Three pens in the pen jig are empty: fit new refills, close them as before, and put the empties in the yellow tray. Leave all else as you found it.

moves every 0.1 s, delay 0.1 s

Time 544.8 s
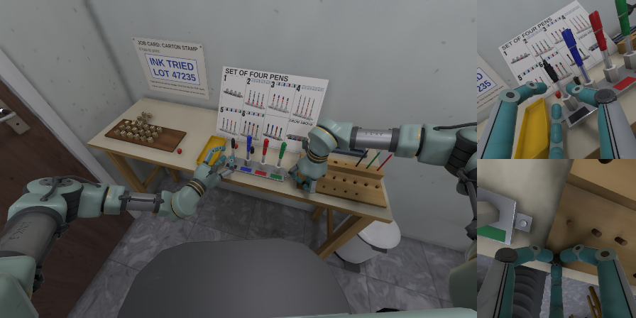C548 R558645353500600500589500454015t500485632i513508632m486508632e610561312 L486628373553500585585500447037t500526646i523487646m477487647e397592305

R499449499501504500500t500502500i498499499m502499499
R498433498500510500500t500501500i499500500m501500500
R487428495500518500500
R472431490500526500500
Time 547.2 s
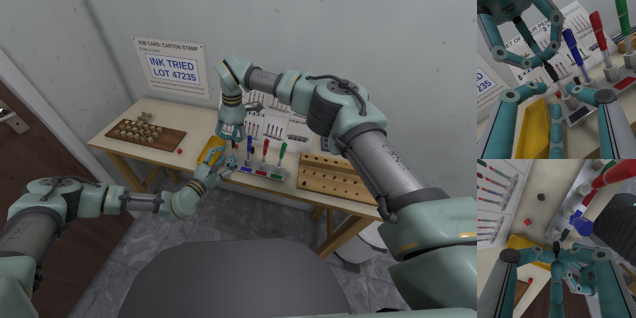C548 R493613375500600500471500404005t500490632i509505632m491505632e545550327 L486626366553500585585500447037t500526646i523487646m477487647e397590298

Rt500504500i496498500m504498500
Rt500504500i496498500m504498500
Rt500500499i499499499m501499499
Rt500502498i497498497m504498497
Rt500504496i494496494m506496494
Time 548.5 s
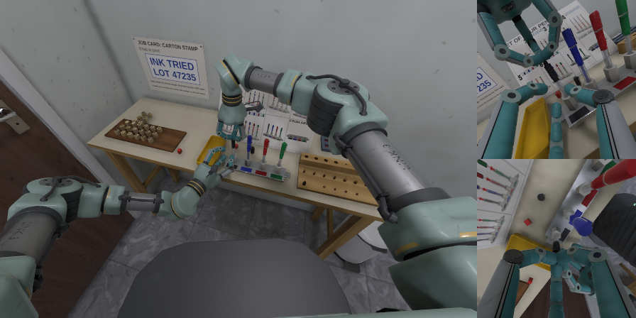C548 R493611375500600500472500404000t500493632i507503632m493504632e545548327 L486626366553500585585500447029t500521646i520488646m481489647e397590298

R501446498 L500457498t500496498i495503498m506504497
R501438498 L501439497t500499500i499500500m501501500
R501436498 L504433502t500497499i496502499m504502499
R501441498 L511437512t500495498i493504497m507504497
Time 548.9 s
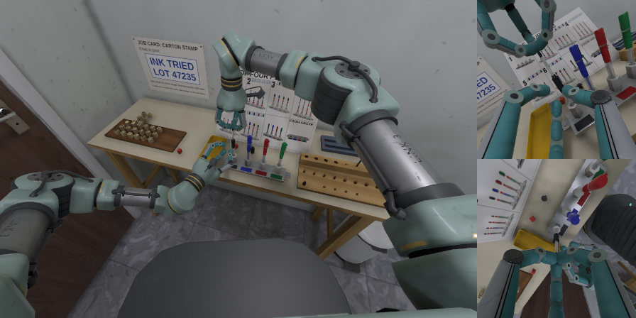C548 R493596375500600500471500404000t500493632i507503632m493504632e544537326 L486613365552500585585500448022t500519646i517490646m484491646e393581299

R502453498 L516450521t500502501i501500501m498499501
R502471498 L518468525e518476520
Ri492498495 L516483522t500499502i500500503m500500503
Li497501501m503501501
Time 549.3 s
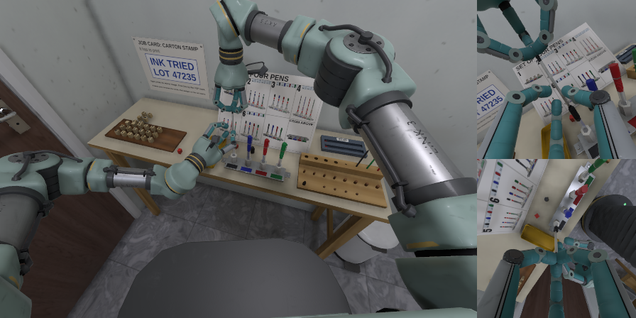C548 R493582375500600500471500404000t500493632i507503632m493503632e543530325 L490599372553500585585500447022t500520646i517490646m484491646e397573305

R501497498 Lt500495500i496502500m504502500
Lt500495500i495503500m505503500
L501498499t500495500i495503500m505503500
Lt500495500i495503500m505503500
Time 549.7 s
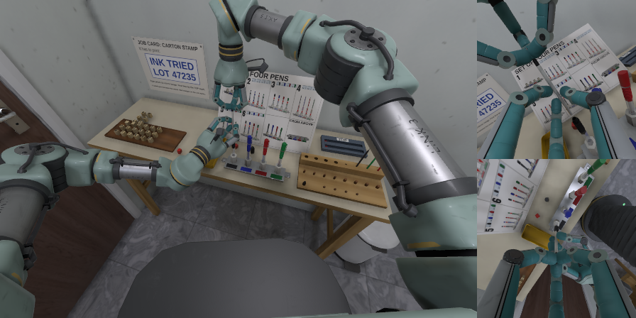C548 R493581375500600500472500404000t500493632i506503633m493504632e542529324 L491598374553500585585500447011t500513647i512493647m489493647e398572305

Lt500500499i495503499m506504499
Lt500500499i499501499m506504499
Lt500494498i495503497m505504497
Ri491498494m507497495 Lt500490496i493505495m507505495
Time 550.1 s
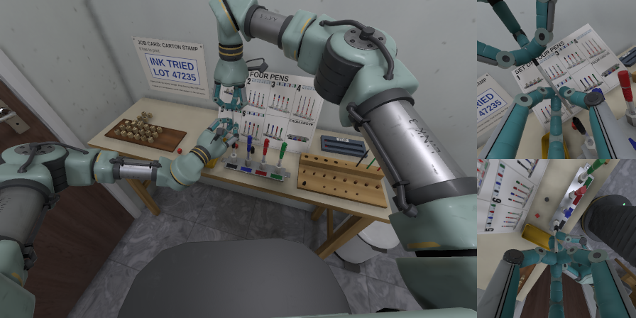C548 R493581375500600500472500404000t500493632i506503633m493504632e542529324 L492598374553500585585500447006t500514647i509494647m493495648e398572306

R501499498 Lt500488495i490507494m509507493
Li490507494m510507493
hold
hold
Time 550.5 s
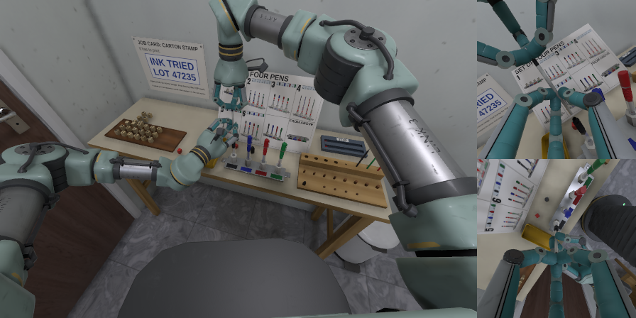C548 R493581375500600500472500404000t500493632i506503633m493504632e542529324 L492598374553500585585500447003t500511647i507495646m495495647e398572306

Rt500502499i495499497m504498498
Rt500501500i499500500m501500500
Rt500499500i501501500m499501500
Rt500497500i503501500m497501500
Rt500496500i503502500m496502500
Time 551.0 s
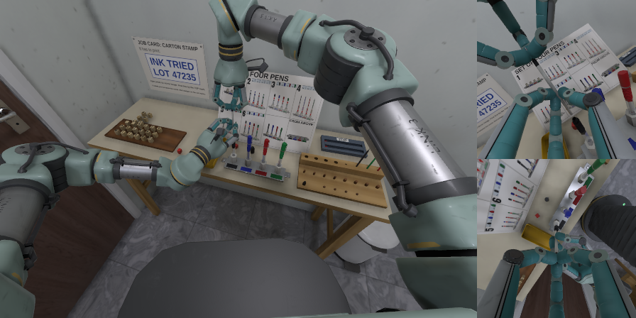C548 R493581375500600500472500404002t500492632i508504633m492505633e542529324 L492598374553500585585500447003t500511647i507495646m495495647e398572306

Rt500494500i506503500m495503500
Rt500495500
Ri503502500
hold
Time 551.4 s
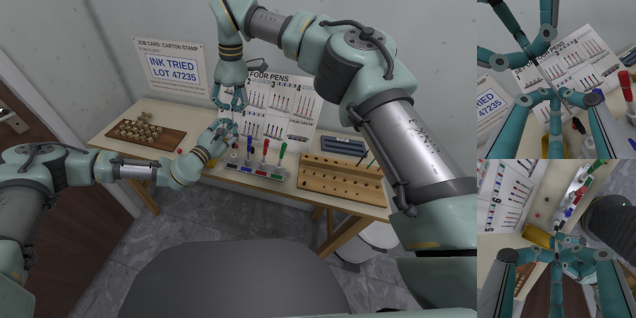C548 R493581375500600500472500404014t500486632i513507633m487508633e542529324 L492598374553500585585500447003t500511647i507495646m495495646e398572306

Rt500499501
R501495498
R501488498
R511482497500503500500 L498498500495500496500
R530481495500507500500 L493497504484499488500
R554486493500513500500 L488499509472498479500
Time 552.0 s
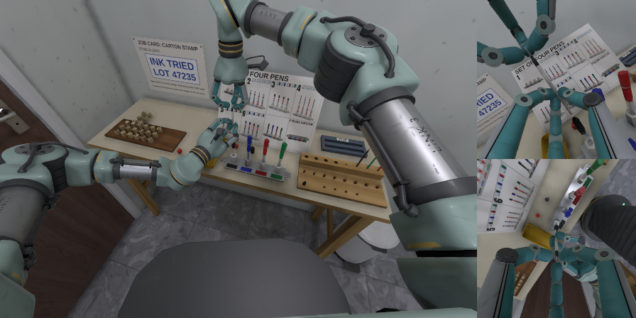C548 R494578375500600500470500405014t500485633i513507633m487508633e544527324 L491598374553501585585497448003t500511647i507495646m495495646e397571305

R573495490500517500500 L484504513462496472500
R584502489500519501500e582508495 L481510515455493467500
R589508488500520501500e582512491 L479514516452489465500
R590511488500520500500e579515485 L478516516451486464500
